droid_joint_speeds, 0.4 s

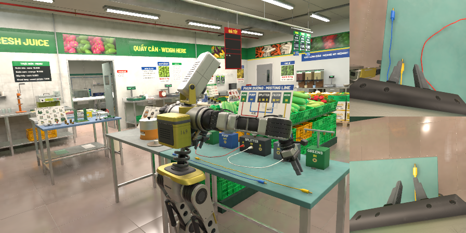R joints 72 95 -88 124 59 -82 112, 321 -478 91, 12 -38 -92, -97 -22 -4, 30. L joints 94 37 -112 133 -100 99 1, 290 202 88, 3 44 -90, 99 -10 -2, 30. Torso joints 449. Base. Camera -796 -972 552, 60 79 -15, 79 -61 -5

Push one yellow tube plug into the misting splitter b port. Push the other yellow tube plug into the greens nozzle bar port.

[-0.11, -0.03, -0.07, -0.21, -0.03, -0.03, 0.25, 0.73, -0.14, -0.07, -0.02, -0.05, -0.03, -0.04, 0.35, 0.73, 0.000, 0.000, 0.000, 0.000]
